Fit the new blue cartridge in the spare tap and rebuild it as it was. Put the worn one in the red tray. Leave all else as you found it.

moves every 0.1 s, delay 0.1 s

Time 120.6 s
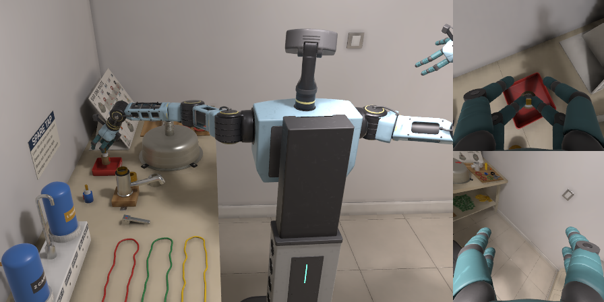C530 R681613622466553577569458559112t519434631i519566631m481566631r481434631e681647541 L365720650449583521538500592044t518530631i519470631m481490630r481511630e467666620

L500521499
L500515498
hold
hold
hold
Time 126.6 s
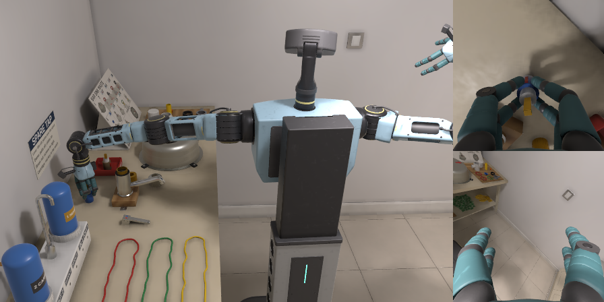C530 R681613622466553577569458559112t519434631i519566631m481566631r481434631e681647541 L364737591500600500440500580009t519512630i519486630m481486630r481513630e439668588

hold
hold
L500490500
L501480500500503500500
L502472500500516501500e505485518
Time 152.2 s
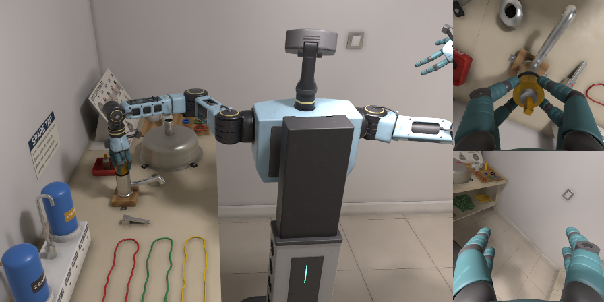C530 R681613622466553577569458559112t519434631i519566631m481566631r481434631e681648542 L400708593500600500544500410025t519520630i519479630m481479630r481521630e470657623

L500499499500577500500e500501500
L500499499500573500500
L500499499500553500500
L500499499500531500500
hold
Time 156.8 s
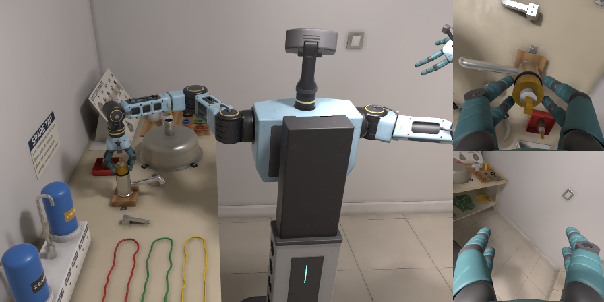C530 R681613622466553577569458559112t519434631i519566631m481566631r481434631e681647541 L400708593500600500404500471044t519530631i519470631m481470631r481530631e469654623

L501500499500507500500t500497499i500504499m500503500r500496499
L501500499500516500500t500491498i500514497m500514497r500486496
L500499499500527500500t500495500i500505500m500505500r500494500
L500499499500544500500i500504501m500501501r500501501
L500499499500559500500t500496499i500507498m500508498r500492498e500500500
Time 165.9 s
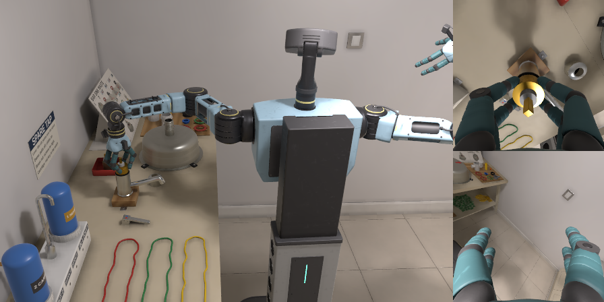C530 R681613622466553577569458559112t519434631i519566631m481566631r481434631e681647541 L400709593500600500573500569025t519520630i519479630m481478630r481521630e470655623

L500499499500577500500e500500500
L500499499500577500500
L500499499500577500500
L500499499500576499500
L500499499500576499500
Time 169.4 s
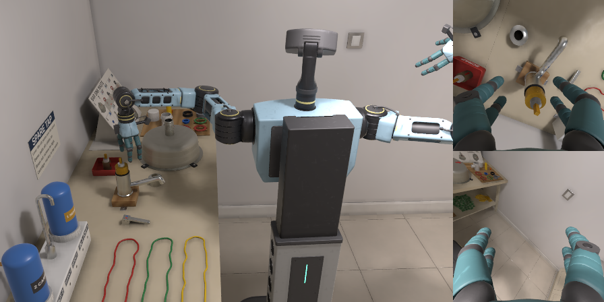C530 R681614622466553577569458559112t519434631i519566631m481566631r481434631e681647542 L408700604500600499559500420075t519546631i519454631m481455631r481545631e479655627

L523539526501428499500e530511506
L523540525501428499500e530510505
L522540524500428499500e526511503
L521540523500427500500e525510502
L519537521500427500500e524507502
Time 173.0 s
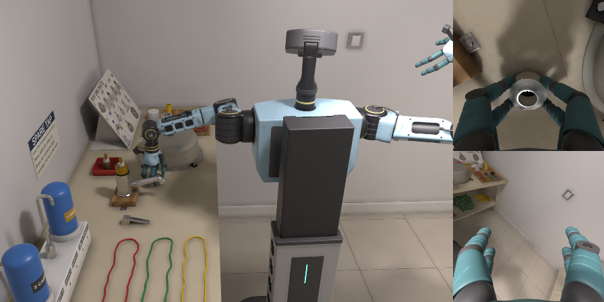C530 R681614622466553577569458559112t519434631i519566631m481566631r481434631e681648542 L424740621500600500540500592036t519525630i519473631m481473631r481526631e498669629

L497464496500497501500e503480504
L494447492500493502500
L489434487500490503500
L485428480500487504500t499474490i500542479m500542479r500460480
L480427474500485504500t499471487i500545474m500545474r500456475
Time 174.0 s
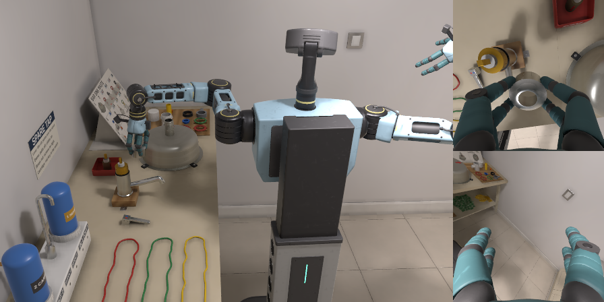C530 R681614622466553577569458559112t519434631i519566631m481566631r481434631e681647541 L414698609492600500516501599036t519525630i519473631m481473631r481525630e491650630

L466481457501486504500
L473510466501488504500
L484529479500492503500
L492532489
L497524496
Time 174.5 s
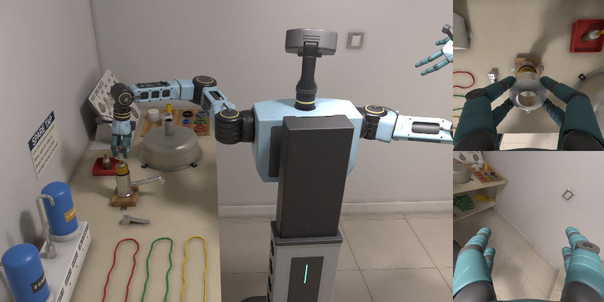C530 R681613622466553577569458559112t519434631i519566631m481566631r481434631e681647542 L401693594487599500497500600035t519525630i519473631m481473631r481525631e477646626

L499513498500499501500
L500505499t499471488i501546473m501546473r501456474
Lt499476491i501540480m501539480r501463481
Lt499478492i501537482m501537482r501465483
Li501537482m501537482r501465483
Li501538482m501537482r501465483
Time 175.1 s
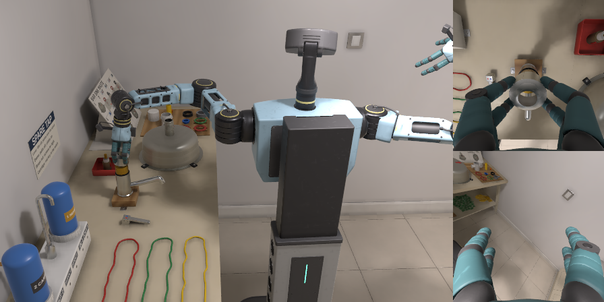C530 R681613622466553577569458559112t519434631i519566631m481566631r481434631e681647542 L401698593486599500496500600036t519525630i519473631m481473631r481526631e477649627

L500502499
L500504499
L500506499
L500507499
L499507499
L498507499
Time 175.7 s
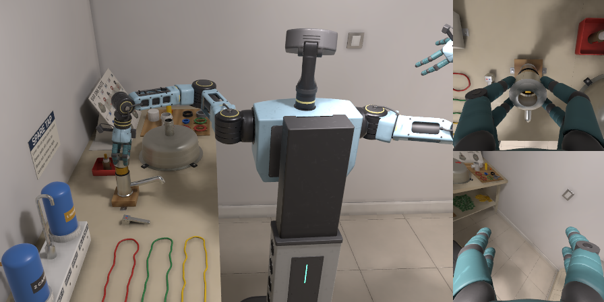C530 R681613622466553577569458559112t519434631i519566631m481566631r481434631e681647542 L401700593486599499496500600036t519525630i519473631m481473631r481526631e477650627

L497506499500500498500
L497506499500500496500
L497506499501500492500
L496506499501501490500
L497507498501500490500
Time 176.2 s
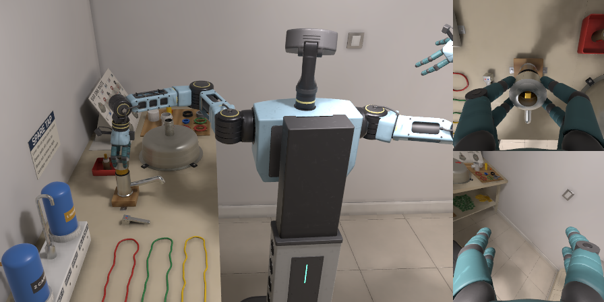C530 R681614622466553577569458559112t519434631i519566631m481566631r481434631e681647542 L400702593491600500496500600036t519525630i519473631m481473631r481526631e475650626

L498507499501500492500
L499507499
L500507499t499478493i501538482m501537482r501465483
L500507499i501538482m501537482r501465483
L500507499i501538482m501537482r501464483
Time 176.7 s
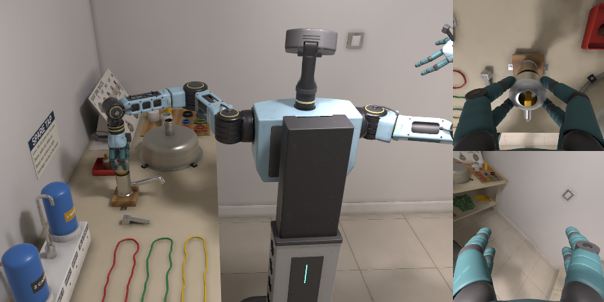C530 R681613622466553577569458559112t519434631i519566631m481566631r481434631e681647542 L400705593500600500496500600036t519525630i519473631m481473631r481526631e470650623

L500507499i501537482m501537482r501464483
L500507499i501537482m501537482r501464483
L500507499i501537482m501537482r501464483
L500507499i501537482m501537482r501464483
L500507499i501537482m501537482r501464483
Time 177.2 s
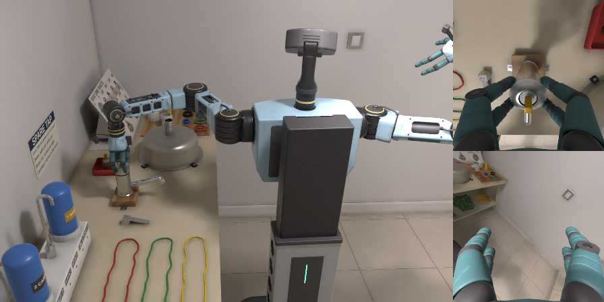C530 R681613622466553577569458559112t519434631i519566631m481566631r481434631e681647542 L400708593500600500496500600036t519525630i519473631m481473631r481526631e470652623

L500508499t499476491i501539480m501539480r501462481
L499510499t499472490i501543477m501543477r501458477
L499500499t499469487i501546472m501546472r501454472
Lt499468485i500546473m500546473r500454473
hold
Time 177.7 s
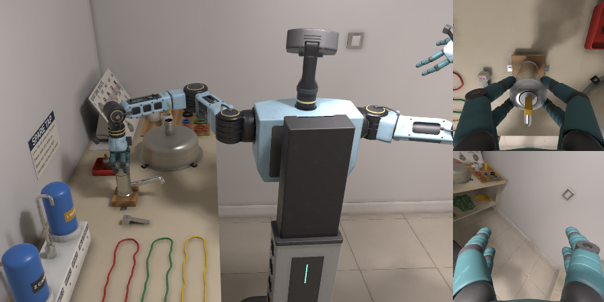C530 R682614622466553577569458559112t519434631i519566631m481566631r481434631e681647541 L400708593500600500496500600036t519525630i519474630m481474630r481526631e469652623

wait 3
L500504499t499474490i500539481m500539481r500461481
L500509499t499477491i500536483m500536483r500464483
L500513499t499475490i500538481m500538481r500462481
L499515499t499472488i500543477m500542477r500458477
L499516499t499468485i500546473m500546473r500454473
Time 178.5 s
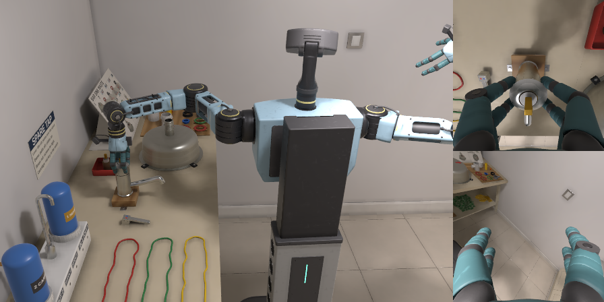C530 R682614622466553577569458559112t519434631i519566631m481566631r481434631e681647541 L400709593499600500496500600036t519525630i519473630m481474630r481526631e469652623

L499515499500500499500t499467484i500547471m500547471r500453471
L499510499
L499505499
L499500499
L499497499
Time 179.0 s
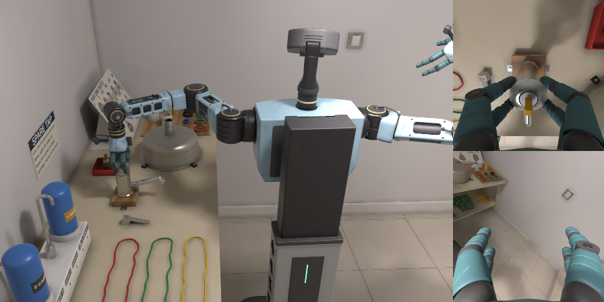C530 R682614622466553577569458559112t519434631i519566631m481566631r481434631e681647541 L400709593499600500496500600035t520525630i519474630m481474630r481526630e469653623

L499496499
hold
hold
hold
L500498499t499475490i500538481m500538481r500462481
L500500499t500491498i500514496m500514496r500486496
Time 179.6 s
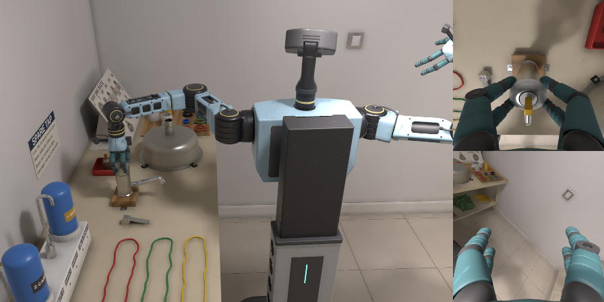C530 R681613622466553577569458559112t519434631i519566631m481566631r481434631e681647542 L400708593500600500496500600036t520525630i519473630m481473630r481526630e469652623

Lt500501500i500499500m500499500r500501500
Lt500503500i500497500m500497500r500503500
L499499499t500505500i500496500m500496500r500505500
L499497499t499508500i500493500m500493500r500508500
L500490499t499509500i500493500m500492500r500508500
L500482499t499505501i500496501m500495501r500505501
L500471499
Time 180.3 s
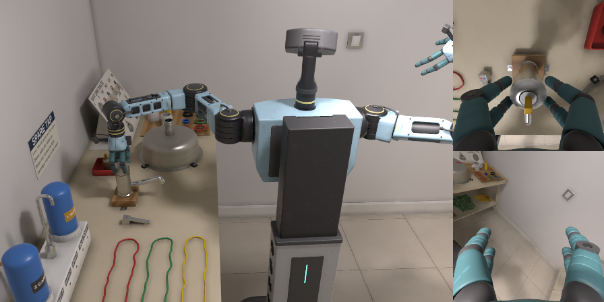C530 R681613622466553577569458559112t519434631i519566631m481566631r481434631e681647542 L399707593500600500496500600052t519534630i519466630m481466631r481534631e469652623

L501462497m500500501
L505455487500500501500m500501500r500499500
L510455474500500503500
L517477457500501505500e502488500
L522504445500501507500
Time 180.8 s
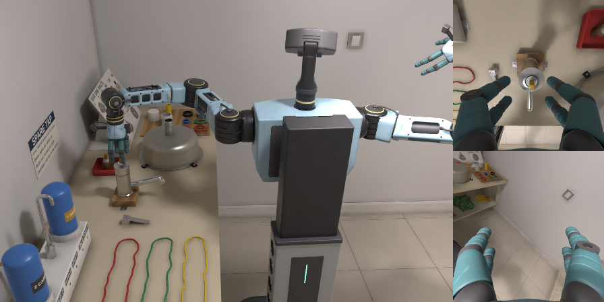C530 R681613622466553577569458559112t519434631i519566631m481566631r481434631e681647542 L401693591498600500496500600056t519536631i519464631m481464631r481536631e470647623

L523532440499501507500
L523549441499501507500
L521560446499501507500
L519566452499501508500
L516569460499500508500
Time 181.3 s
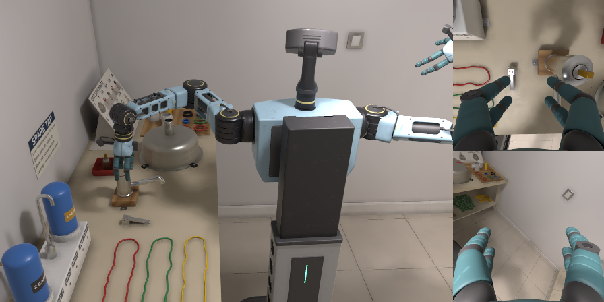C530 R681613622466553577569458559112t519434631i519566631m481566631r481434631e681647542 L408703569489599501498499600056t519536631i519464631m481465631r481536631e468649623

L513569468498500508500
L510560478498500507500
L506548486499500506500
L504530493499500504500
L502516497
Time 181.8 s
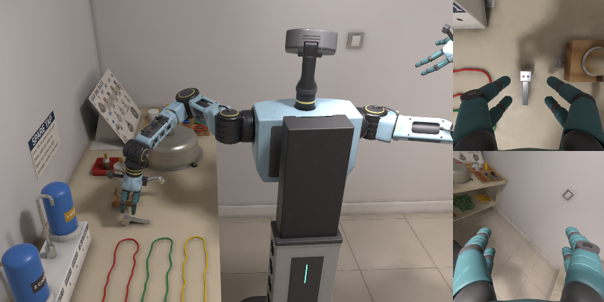C530 R681613622466553577569458559112t519434631i519566631m481566631r481434631e681647542 L413728558479598500499500600056t519536631i519464631m481465631r481536631e464657620

hold
hold
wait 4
L499500500
hold
hold
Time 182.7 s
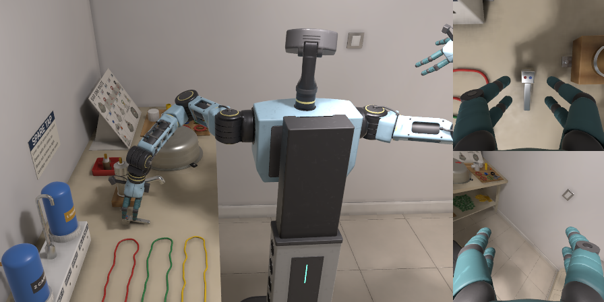C530 R681613622466553577569458559112t519434631i519566631m481566631r481434631e681647542 L413732557477597500499500600056t519536631i519464631m481465631r481536631e464658620

hold
L499505499t500495500i500505500m500505500r500495500
L499510499500499500500
L498516499t500495500i500505500m500505500r500495500
L498519499501498501500t500495500i500505500m500505500r500495500
L499519499t500495500i500505500m500505500r500495500
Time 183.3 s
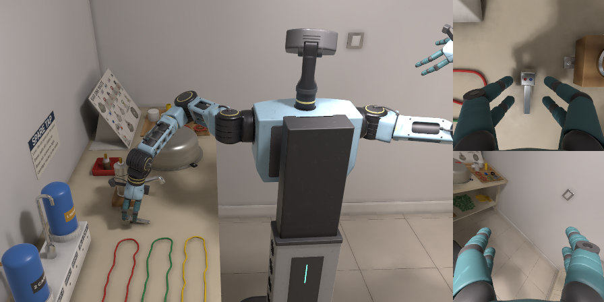C530 R681613622466553577569458559112t519434631i519566631m481566631r481434631e681647542 L413735557477597499498500600046t519531631i519469631m481469631r481531631e464659620

L500517499t500495500i500506500m500505500r500495500
L500511499500500500500t500495500i500506500m500505500r500495500
Lt500495500i500506500m500506500r500495500
Lt500495500i500506500m500506500r500495500
Lt500495500i500506500m500506500r500495500
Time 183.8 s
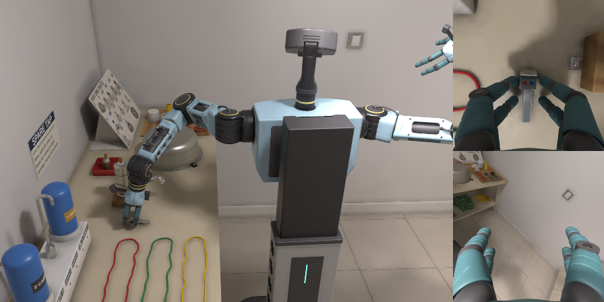C530 R681613622466553577569458559112t519434631i519566631m481566631r481434631e681647542 L413740557476597500497500600031t519523631i519477631m481476631r481524631e462661618

Lt500495500i500506500m500506500r500495500
Lt500495500i500506500m500506500r500495500
Lt500501500i500501500m500506500r500495500
Lt500501500m500506500r500495500
Lm500506500r500495500
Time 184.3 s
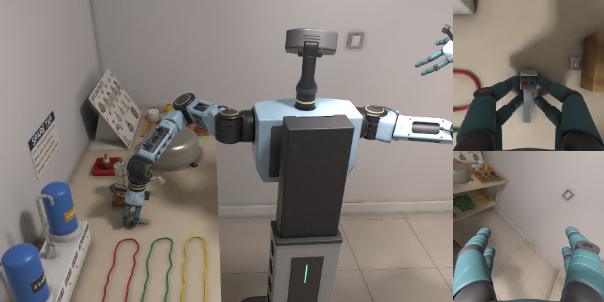C530 R681613622466553577569458559112t519434631i519566631m481566631r481434631e681647542 L413740557476597500497500600023t519520632i519480632m481484631r481518631e462661618

Lr500495500
Lt500494498i500509497m500508497r500493497
Lt500484494i500524490m500522489r500479490
Lt500476489i500536480m500534478r500467479
Lt500474487i500538476m500537474r500464476
L500498499t500475488m500536475
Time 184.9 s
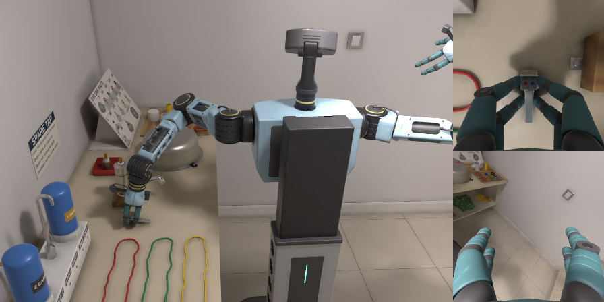C530 R681613622466553577569458559112t519434631i519566631m481566631r481434631e681647542 L413740557477597500497500600020t519519630i519483631m481488631r481514631e462661618

L500490499r500465477
L500478500
L498458506500500498500
L497441514500501496500
L494428525500501493500
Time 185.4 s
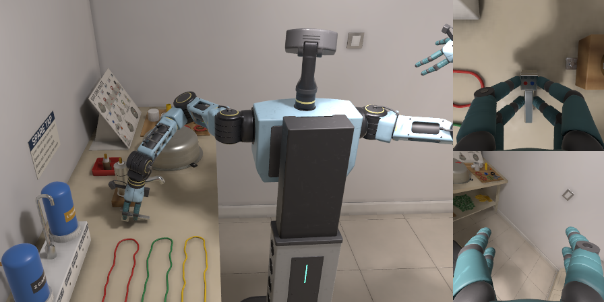C530 R681613622466553577569458559112t519434631i519566631m481566631r481434631e681647542 L413735557477597500497500600019t519518630i519483631m481488631r481513630e463659619

L492423533500501491500
L490423541500501490500
L488425547500501490500
L487428552500502490500
L486433555500502490500
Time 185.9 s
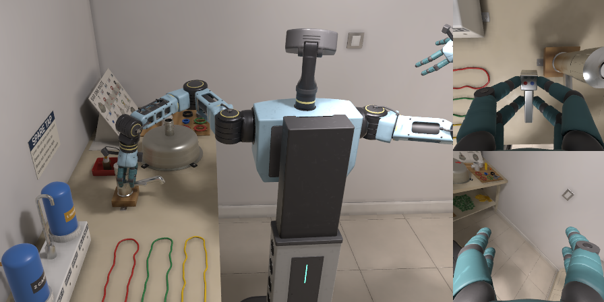C530 R681613622466553577569458559112t519434631i519566631m481566631r481434631e681647542 L410706570487599500499500600019t519518630i519483631m481488631r481513630e471648624

L486448555500501491500
L487467552500501492500
L491490537
L494506521
L497511508
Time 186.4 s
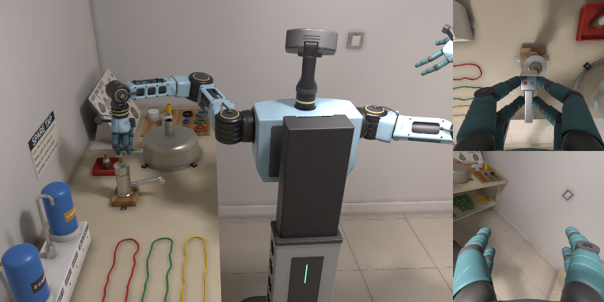C530 R681613622466553577569458559112t519434631i519566631m481566631r481434631e681647542 L405688591499600499501501600019t519518630i519483631m481488631r481513630e473642624

hold
L500503499501500500500
hold
hold
hold
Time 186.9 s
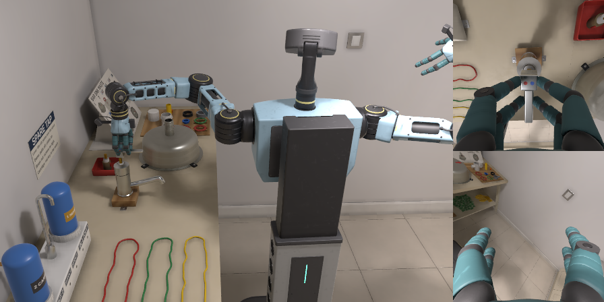C530 R681613622466553577569458559112t519434631i519566631m481566631r481434631e681647542 L405691593500600500501500600019t519518630i519483631m481488631r481513630e474643625

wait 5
L500501499
L499503499
L498505499
L498506499
L499506499t500477489i500538476m500536474
L500506499
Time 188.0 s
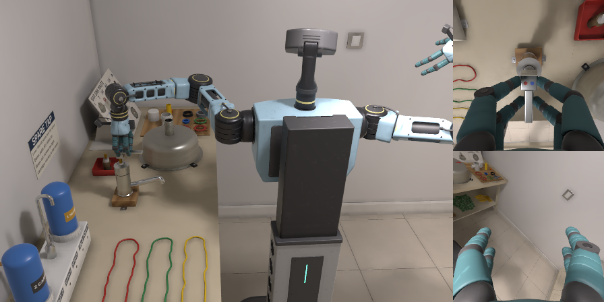C530 R681613622466553577569458559112t519434631i519566631m481566631r481434631e681647542 L404692593500600500501500600019t519518630i519483631m481488631r481513630e473644625

L500506499
L500506499
L500507499
L500507499
L500507499
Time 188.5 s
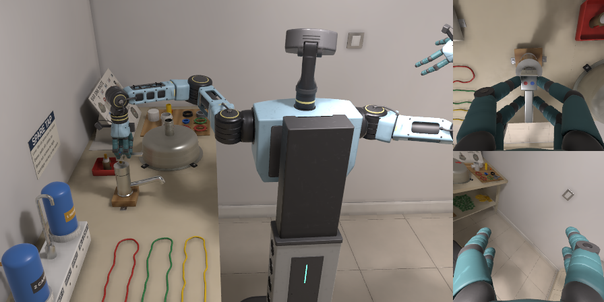C530 R681613622466553577569458559112t519434631i519566631m481566631r481434631e681647542 L404694593500600500501500600019t519518630i519483631m481488631r481513630e473645625

L500507499
L500506499
hold
hold
hold
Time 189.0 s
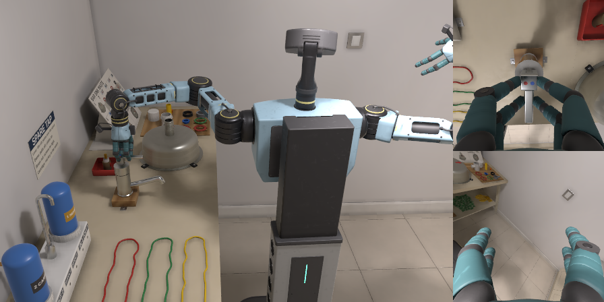C530 R681613622466553577569458559112t519434631i519566631m481566631r481434631e681647542 L404697593500600500501500600019t519518630i519483631m481488631r481513630e473646625

L500500499t500487495i500523489m500522488r500479489
L500499499t500499499i500502499m500502499r500498499
Lt500502500i500498500m500498500r500502500
L500498499t500504500i500496500m500496500r500504500
L500497499t500509501i500491500m500487500r500512500
L500494499t500521500i500478499m500473499r500524499
L500483499t500515501i500483500m500478500r500520500
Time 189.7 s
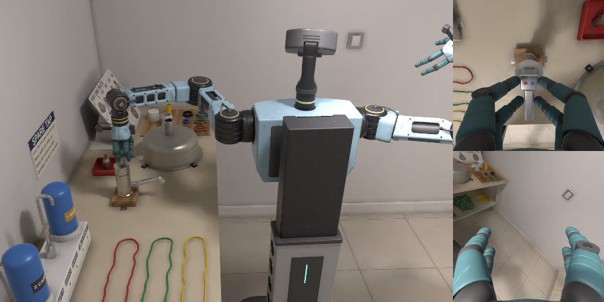C530 R681613622466553577569458559112t519434631i519566631m481566631r481434631e681647542 L404697593500600500501500600029t519523630i519478631m481483631r481519631e473646625

L500469499500500501500m500486500r500513500
L503456499500500509500
L507449499499499519500i500499500m500499500
L511448500499497530500
L514452501499496537500
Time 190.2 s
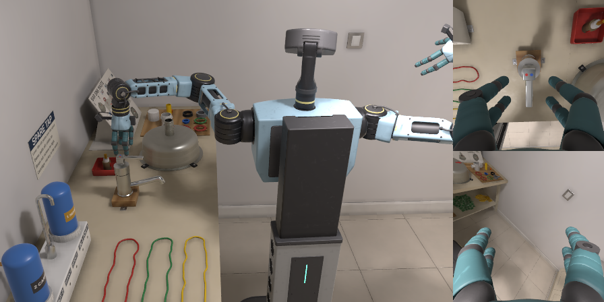C530 R681613622466553577569458559112t519434631i519566631m481566631r481434631e681647542 L404685593492600500501500600060t519538631i519462631m481462631r481538631e477642626

L514462501500496538500
L513474500500497534500e558521509
L508485499500498524500
hold
hold
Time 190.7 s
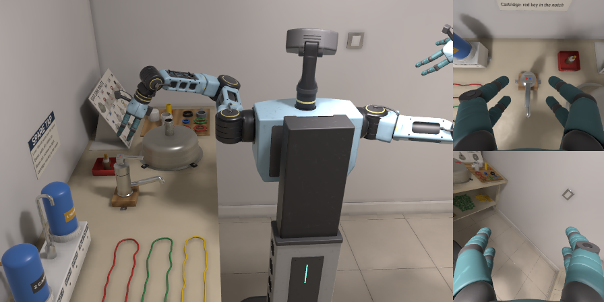C530 R682614623466553577569458559112t519434631i519566631m481566631r481434631e681647542 L409670593448586499497500600060t519538631i519462631m481462631r481538631e499648631

hold
hold
hold
hold
hold
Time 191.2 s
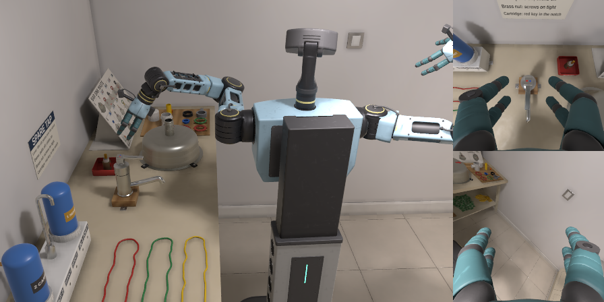C530 R681614622466553577569458559112t519434631i519566631m481566631r481434631e681647541 L409670593445583498496500600060t519538631i519462631m481462631r481538631e501649631

hold
hold
hold
hold
hold
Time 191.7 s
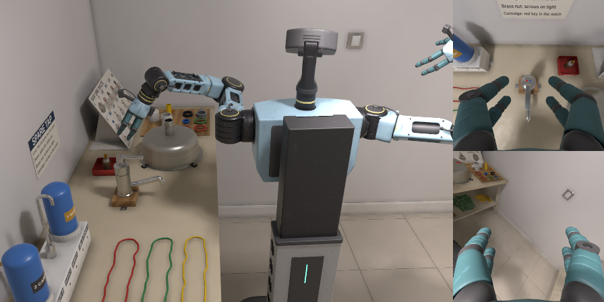C530 R681614622466553577569458559112t519434631i519566631m481566631r481434631e681647541 L409670593445583498496500600060t519538631i519462631m481462631r481538631e501649631

done
